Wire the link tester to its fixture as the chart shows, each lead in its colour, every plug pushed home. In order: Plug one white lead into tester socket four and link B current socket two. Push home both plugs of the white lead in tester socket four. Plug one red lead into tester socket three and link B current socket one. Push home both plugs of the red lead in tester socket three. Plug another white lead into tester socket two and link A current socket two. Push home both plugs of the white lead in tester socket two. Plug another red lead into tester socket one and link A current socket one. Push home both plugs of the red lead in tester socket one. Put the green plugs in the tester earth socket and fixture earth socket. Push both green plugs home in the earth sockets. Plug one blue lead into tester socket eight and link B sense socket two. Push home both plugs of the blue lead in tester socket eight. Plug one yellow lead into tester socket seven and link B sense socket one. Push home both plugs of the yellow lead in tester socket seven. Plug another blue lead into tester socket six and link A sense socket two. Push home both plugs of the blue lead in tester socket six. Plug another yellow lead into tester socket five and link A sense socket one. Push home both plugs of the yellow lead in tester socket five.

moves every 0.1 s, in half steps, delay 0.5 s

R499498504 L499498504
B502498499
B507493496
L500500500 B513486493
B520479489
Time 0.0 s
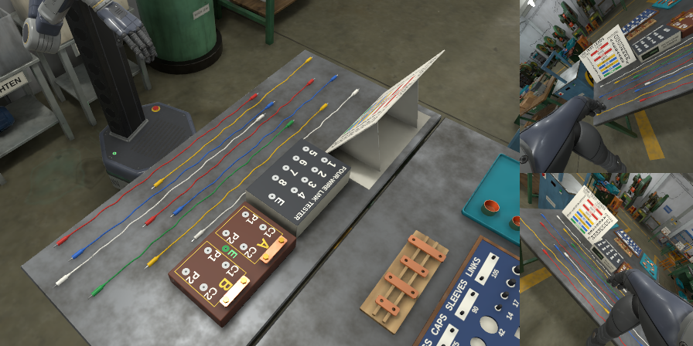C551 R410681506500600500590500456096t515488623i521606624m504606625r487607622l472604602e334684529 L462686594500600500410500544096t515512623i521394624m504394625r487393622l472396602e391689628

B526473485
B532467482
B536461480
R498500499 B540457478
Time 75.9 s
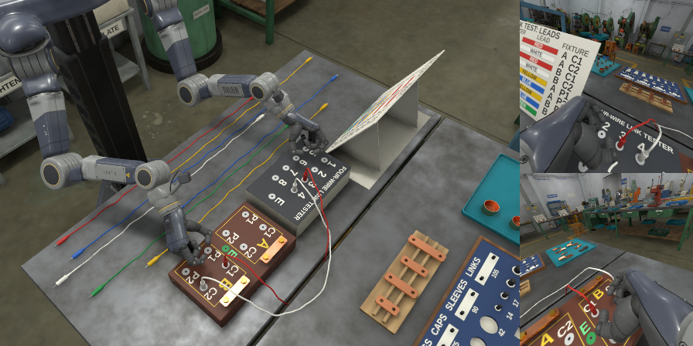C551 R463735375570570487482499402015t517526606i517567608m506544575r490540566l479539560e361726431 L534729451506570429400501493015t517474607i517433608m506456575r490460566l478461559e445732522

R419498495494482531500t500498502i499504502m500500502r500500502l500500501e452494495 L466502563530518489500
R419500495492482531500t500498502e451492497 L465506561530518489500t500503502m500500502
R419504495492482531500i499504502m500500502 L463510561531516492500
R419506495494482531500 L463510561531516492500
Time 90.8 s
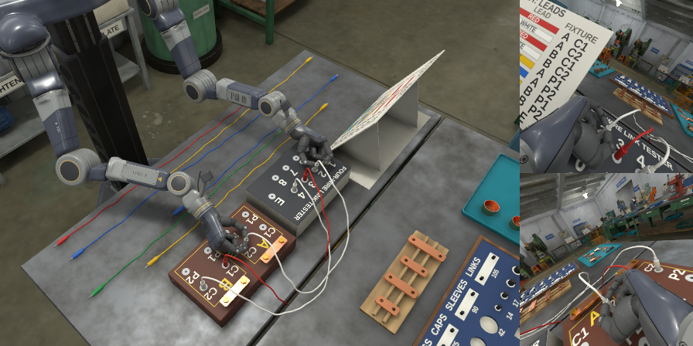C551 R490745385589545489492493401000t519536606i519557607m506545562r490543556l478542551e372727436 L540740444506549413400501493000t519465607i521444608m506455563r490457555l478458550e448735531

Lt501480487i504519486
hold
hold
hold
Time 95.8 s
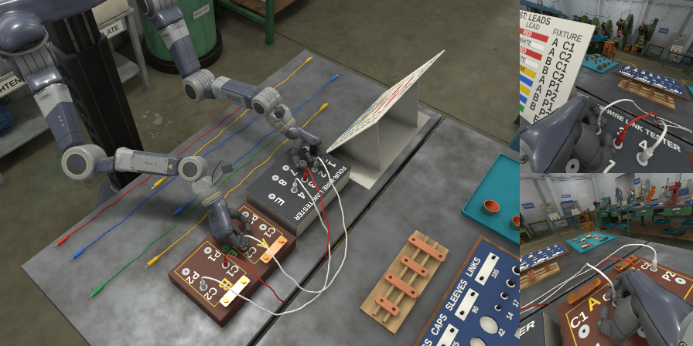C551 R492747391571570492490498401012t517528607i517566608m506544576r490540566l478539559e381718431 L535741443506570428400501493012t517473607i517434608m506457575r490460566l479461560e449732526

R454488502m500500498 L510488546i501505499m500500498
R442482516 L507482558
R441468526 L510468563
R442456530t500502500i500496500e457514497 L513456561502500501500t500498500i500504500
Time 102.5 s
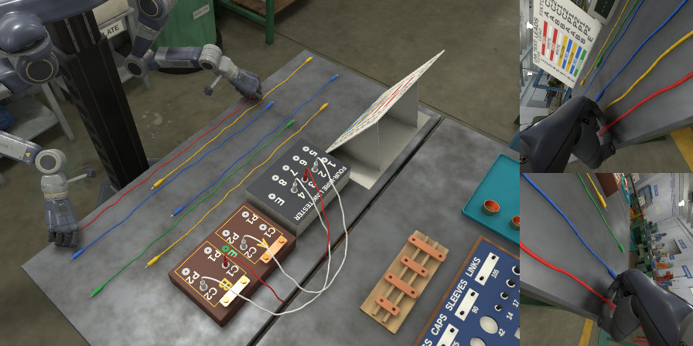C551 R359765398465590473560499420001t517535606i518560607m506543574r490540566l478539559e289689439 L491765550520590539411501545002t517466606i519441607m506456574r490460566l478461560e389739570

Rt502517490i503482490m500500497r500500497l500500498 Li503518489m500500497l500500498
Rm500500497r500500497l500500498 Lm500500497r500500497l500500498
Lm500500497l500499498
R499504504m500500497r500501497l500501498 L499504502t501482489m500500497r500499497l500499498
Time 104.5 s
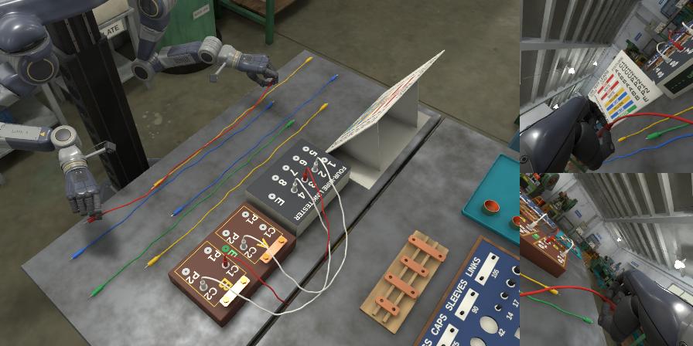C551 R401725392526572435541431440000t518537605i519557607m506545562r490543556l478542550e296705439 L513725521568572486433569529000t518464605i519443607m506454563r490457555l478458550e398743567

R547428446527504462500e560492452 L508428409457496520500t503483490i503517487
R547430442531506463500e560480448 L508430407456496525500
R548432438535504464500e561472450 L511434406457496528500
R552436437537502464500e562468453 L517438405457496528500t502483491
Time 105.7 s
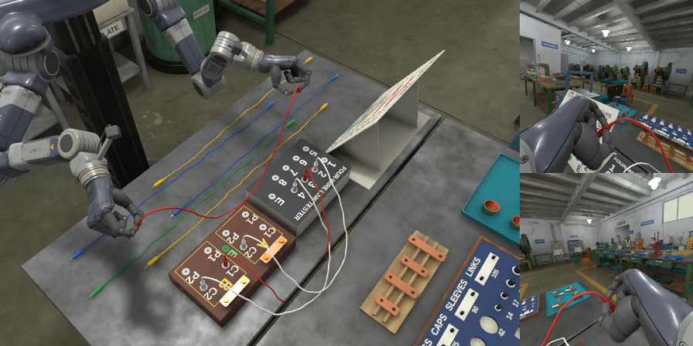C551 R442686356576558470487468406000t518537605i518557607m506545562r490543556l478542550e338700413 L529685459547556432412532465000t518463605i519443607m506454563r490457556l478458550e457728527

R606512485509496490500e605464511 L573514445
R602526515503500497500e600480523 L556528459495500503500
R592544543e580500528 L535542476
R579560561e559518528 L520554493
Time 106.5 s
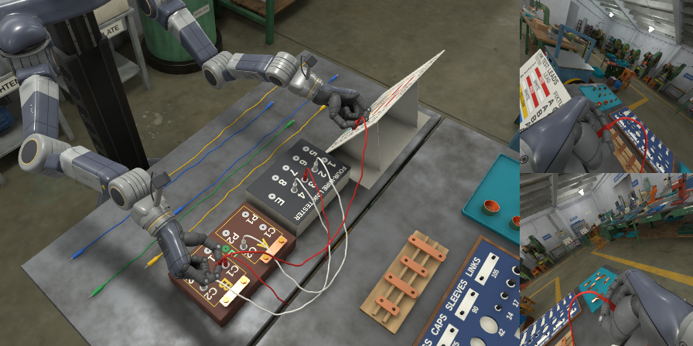C551 R486690343589545493492501400000t518537605i518557607m506545562r490543556l478542550e376687413 L560689430537544419409499458000t518463605i519443607m506454563r490457556l478458550e469703512

R547576581t500506497m501500500e535534538 L492564514
R541574586499502502500e535532540 L488562522500500500500t500494498m500500501
R529570593 L481562532502502501500
R518568596499500502500 L475562545
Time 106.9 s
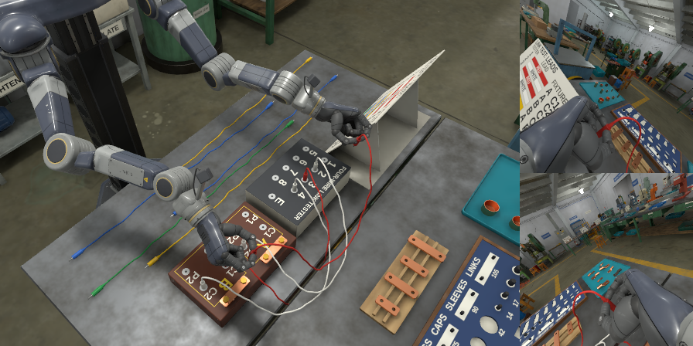C551 R500707358589546492491500400000t518536605i518557607m506545562r490543555l478542550e385695419 L562703429538545419409500458000t518464605i519443607m506454562r490457555l478458550e467708514

R498562599 L467556562502500501500
R482554597t501509496i501491496 L462554573
R475552576t501510495i501490495m499500501e481540518 L466552563t501492497
R481550555502500501500t501512494i501488494e488528515 L476550550t501490496i503511493
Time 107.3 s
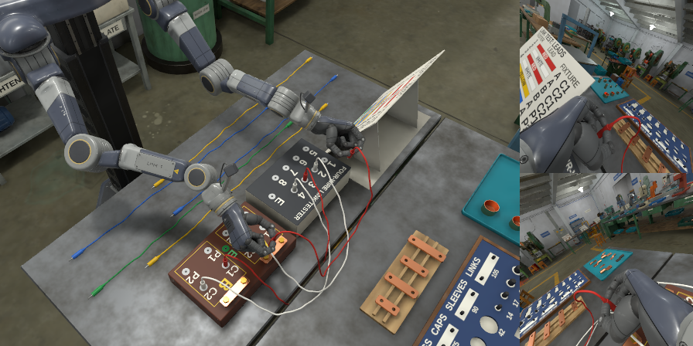C551 R510726379588546491490500400000t518536606i519557607m507545562r490543555l478542550e391703427 L559720435537546419409500459001t518465606i519443607m506455562r490457555l478458550e463717519

R487544532t502514492i503486491e494520513 L487542532t500491496i502510493
R491532516t501510495i502490494 L495532517t500494497i502508494
R497516505500500500500i502491495 L498514508t500494498
R498504501t501509496
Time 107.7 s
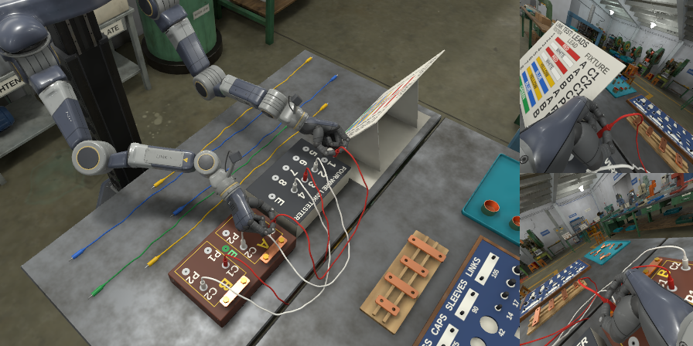C551 R507738398588547491490499400000t518536606i519557608m506545562r490543555l478542550e387714432 L552732449537547420409500459001t518465606i519443607m506454563r490457555l478458550e455731530

hold
hold
L498498499
hold
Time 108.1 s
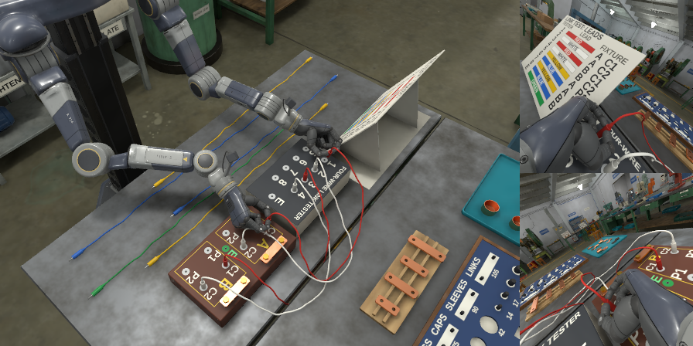C551 R506744401588547491490500400000t518536606i519557608m506545563r490543555l478542550e386717434 L551738452537547420409500459001t517465606i519443607m506454563r490457555l478458550e451735534

R496498501
L498498501
R496498501
hold
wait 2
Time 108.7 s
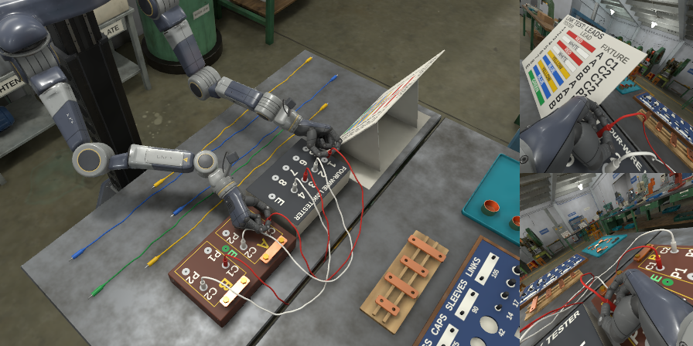C551 R506744401588547491490500400000t518536606i519557608m506545563r490543555l478542550e386717434 L551738452537547420409500459001t517465606i519443607m506454563r490457555l478458550e451735534

R496498501497500497500 L496502499505502503500
R495498503493500494500 L494504498509502505500
R495498503494498492500 L494506498511500505500
R495496503496498493500 L494506498511500505500
R495498503497500495500
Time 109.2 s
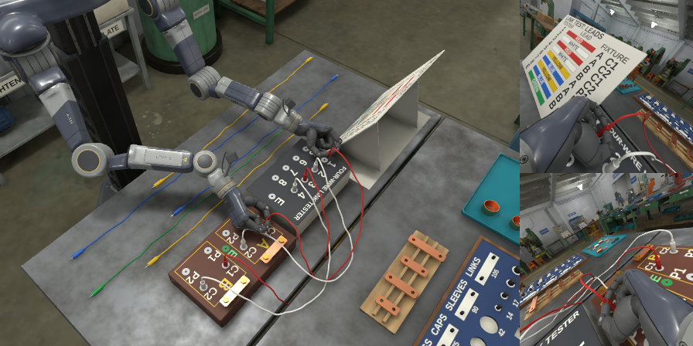C551 R505744401588547491490500400000t518536606i519557608m506545563r490543555l478542550e386718434 L551738452537547420409500459001t517465606i519443607m506454563r490457555l478458550e451735534

R496500501499500498500 L498500501502500501500
hold
hold
hold
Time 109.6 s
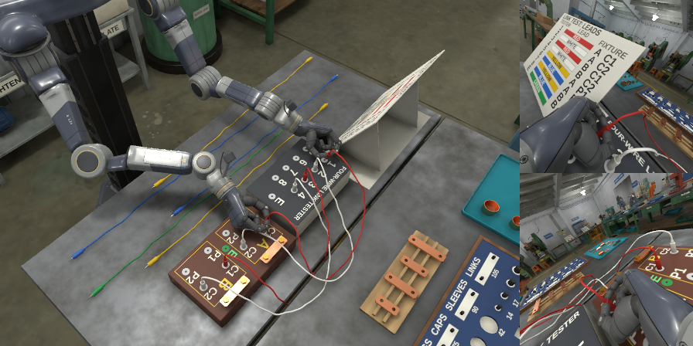C551 R505744401590543490491496400000t518536606i519557608m506545563r490543555l478542550e384719435 L550740452534555424409500459001t517465606i519443607m506454563r490457555l478458550e453733533

hold
L498498499
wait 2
L498496501
hold
L498498501
hold
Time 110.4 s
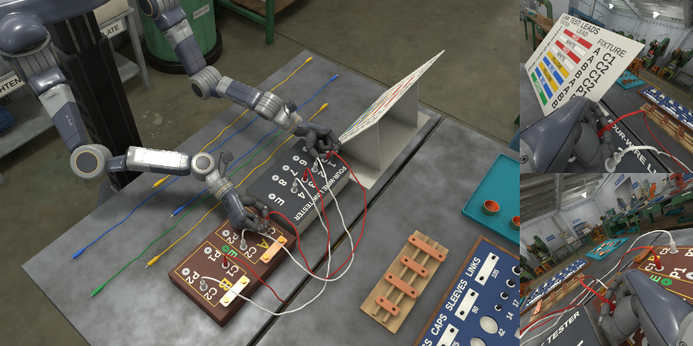C551 R505744401590542490491496400000t518536606i519557608m506545563r490543555l478542550e384720435 L550740452534555424409500459001t517465606i519443607m506454563r490457555l478458550e453733533

L498500501
L498502501
L499504502
R498500501 L499504504
R498502501
R498504501 L499502504
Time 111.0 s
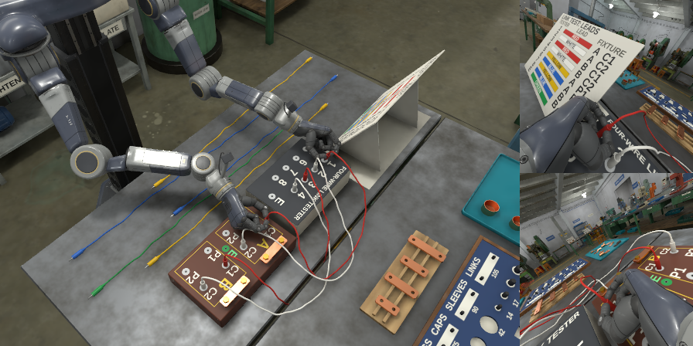C551 R505744401590542490491496400000t518536606i519557608m506545563r490543555l478542550e384720435 L549740452534555424409500459001t517465606i519443607m506454563r490457555l478458550e453733533

R496502501 L497504503
R496502501498500501500
R494502500 L497502505502500501500t501492497i501509494
R494502500497498503500 L496502507t502490496i502511493
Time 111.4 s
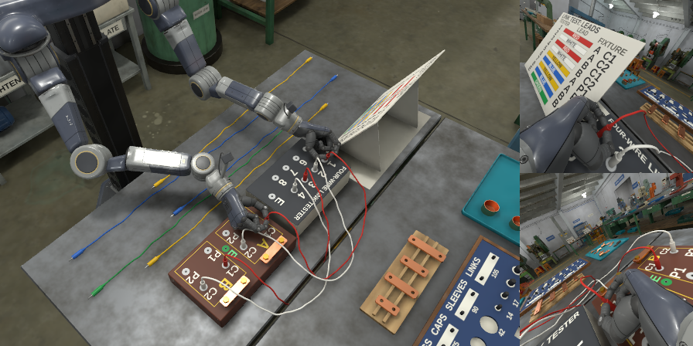C551 R505745401590542490491496401000t518536606i519557608m506545563r490543555l478542550e384720435 L549741452534555424409500459001t517465606i519443607m506454563r490457555l478458550e452734533

R492502500495498503500t501512494i502489494 L495504509501500498500t502488494i503513491
R490504499495500503500t501514492i502487492 L495506511501502498500t501486493i503514490
R490504499497500503500t501516491i502485491 L493506511502502499500t502484492i504516488
R490504499497500503500t501518489i502484489 L493506511t501482491i504518487
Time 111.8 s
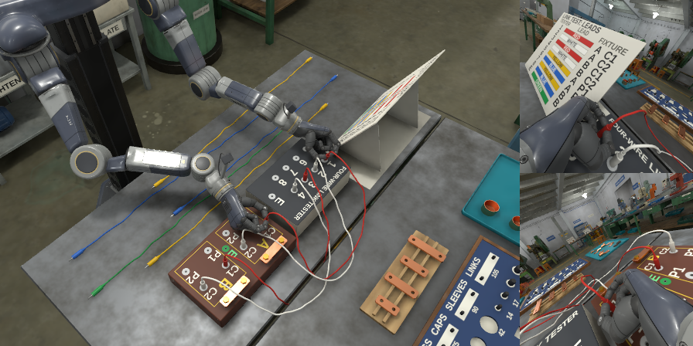C551 R504745401590542490491495401000t518536606i519557608m506545563r490543555l478542550e383720435 L549741452534555424409500459001t517465606i519443607m506454563r490457555l478458550e452734533

R492504498497500503500t501520488i502482488 L494506509504500501500
R494504500t501521487i503481487
Lt500483490
hold
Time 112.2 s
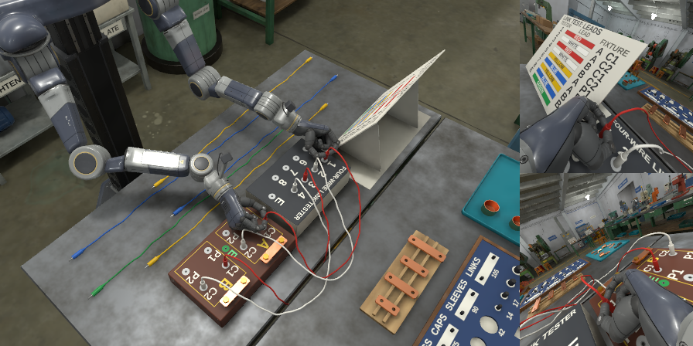C551 R503745401589544489492492401000t519536606i521557608m506545563r490543555l478542550e382721435 L549741454535555424408502460001t519464606i519443607m506454563r490457555l478458550e451735535

hold
hold
R496506499499500502500 L495510503
R496508499501500504500 L496512501
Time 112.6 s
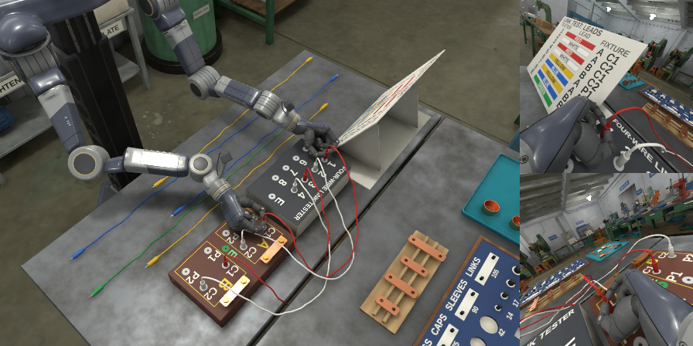C551 R502745401589545489493490401000t520536606i519557608m506545563r490543555l478542550e382721435 L549741455535556424408503460000t519464606i519443607m506454563r490457555l478458550e451735535

R496510501500500506500 L496514501503500503500
R496512501502500507500 L496514501505500503500
R496510501502500507500 L496512501505500503500
R496510501500500506500 L496514501505500503500
L496514501505500503500
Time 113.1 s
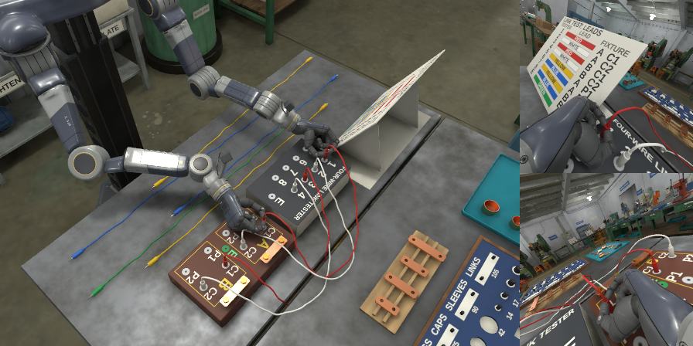C551 R502746401588547489493490401000t520536606i519557608m506545563r490543555l478542550e382720435 L549742455534556425408503460001t519464606i519443607m506454563r490457555l478458550e451735535

hold
hold
R496502499 L495506503
R496498499r500500501l500500501 L495498503t499487493i503515490
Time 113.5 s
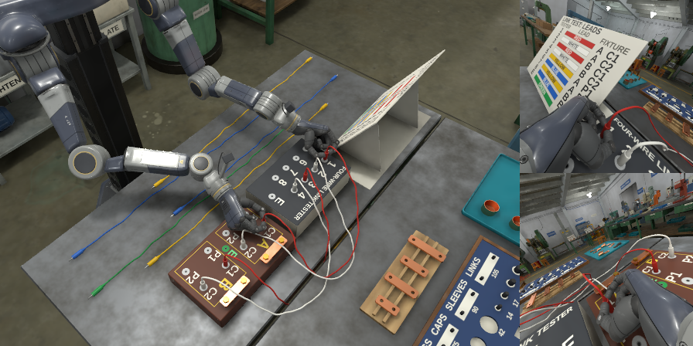C551 R502747401586550489494490401000t520537606i519557608m506545563r490543555l478542550e383720434 L549742455534558426408503460001t519464606i519443607m506454563r490457555l478458550e452735535

R496496499t499515491i502486491m500499502r500499502l501499502 L496498501t500495498i501505497
R496496501t498504497i500497497m500498507r500499503l501499503 Lt500501500i500499500
Rt498496500i499505499m500500508r500498508l501498507 Lt500502500i499498500
Rt498494501i499506500m500501508r500499505l500499504 Lt500504501i499497500
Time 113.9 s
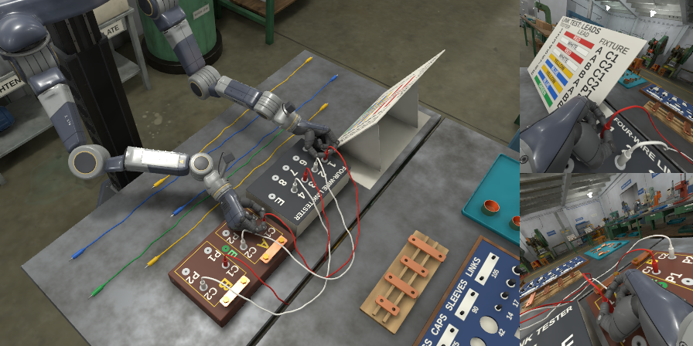C551 R502747401586550489494490401000t520537606i519557608m506545563r490543555l478542550e383720434 L549742455534559426408503460001t519464606i519443607m506454563r490457555l478458550e452735534

Rt498494501i499505500m500500507
Rt499497500m500500506r500500502l500500502 Lt500502500
Rt500500499i499500500 Lt499500499i500498500m500501505r500502504l500501501
R498496499501500502500i500499500m500500502r500500502 L500494500502500501500t499500499m500502507r500501503l500501504
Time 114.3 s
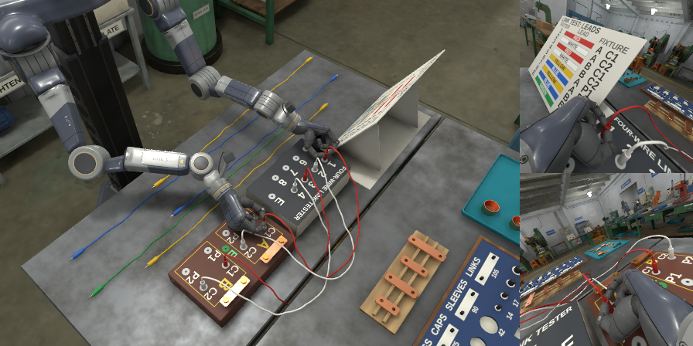C551 R502746401586550489493490401001t519535606i519559608m506543569r490542560l479541554e382720434 L548742455533559427408503460003t519466607i519441607m506454563r490457555l478458550e452735534

R504490499507504514500r500500502l500500501 L503478490512498507500m500502507r500502507l501503507
R510484501512506524500e538460491 L505464481521496514500m500500506r500501503l501501504
R514482502515506529500r500499501e545452493 L504470486516498510500m500500505r500503504
R513482506514504526500m500500499l501499501e548456500 L497488497t499501500m500500502r500501503l500500502
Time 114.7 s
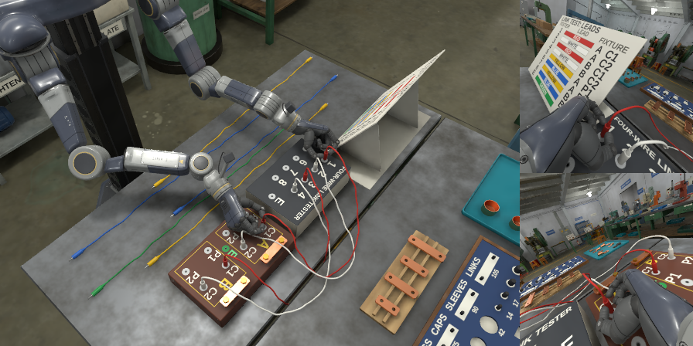C551 R502746401586550489493490401008t517531607i518564608m506544576r490541564l478540558e382720434 L548742455533560427408502460006t519468607i518439607m506455564r490457556l478458550e452735534

R507486527508502517500m500500498 L479498494m500500502r500501503l500500502
R504494540 L464498486500500500500
R500506529m500500498 L470506490r500499502l500500502
R497514510m500500499 L488514497
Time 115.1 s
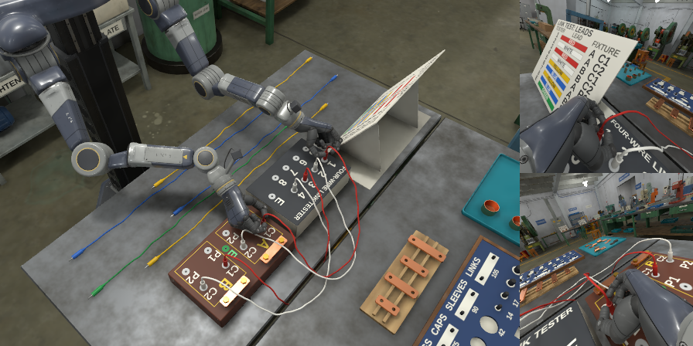C551 R504744400575566491490498400007t518531606i518563608m506543577r490541566l478540559e389713433 L549737452530569434409500459006t518468606i518437607m506457573r490460563l478460556e457729528

R498520501 L498520499
R500522500 L499522502l501501501
R498522499502500501500 L499524502
R497528497 L501528502
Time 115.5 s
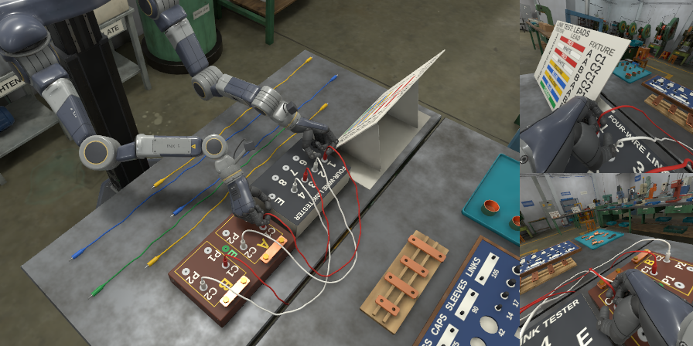C551 R505744406572569492490499401007t518531606i518563608m506543575r490540566l479539560e393711434 L544738450530569435409500459007t517469606i518437607m506457574r490460565l478460558e455730528

R499532496 L504530501i499499501
R499532496m500501502 L506534502
R499534496 L505534503i498499501
R499530496i498502501m500500503 L503536503
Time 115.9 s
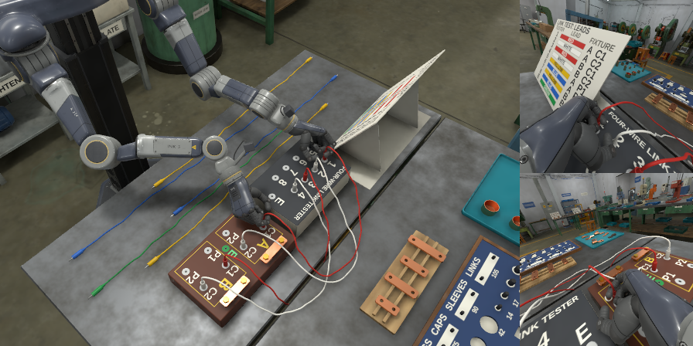C551 R505746406572569492490499400007t518531606i518562608m506543573r490540566l479539560e393712435 L544740451531569434409501459007t517469606i519438607m506457574r490460566l479461560e454731529

R499530496 Lm499500502
Li498498501
Ri498502501m499501503 Li498497502
Lm500499503
